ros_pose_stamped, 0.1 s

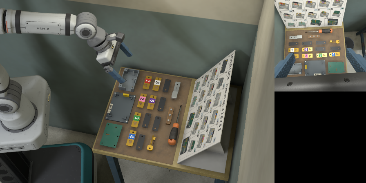R 557 -35 398, 47 -14 -87, -27 -96 1, 110. Base. Camera 645 -918 1544, -4 56 -83, 100 -6 -8
pose: {position: {x: 0.5573, y: -0.0352, z: 0.3977}, orientation: {x: 0.958, y: -0.132, z: 0.251, w: 0.039}}
gripper: {position: 0.1100}
base: {forward: 0.0000, left: 0.0000, turn_left: 0.000}

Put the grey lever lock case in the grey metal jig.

pose: {position: {x: 0.5517, y: -0.0288, z: 0.3736}, orientation: {x: 0.970, y: -0.060, z: 0.231, w: 0.036}}
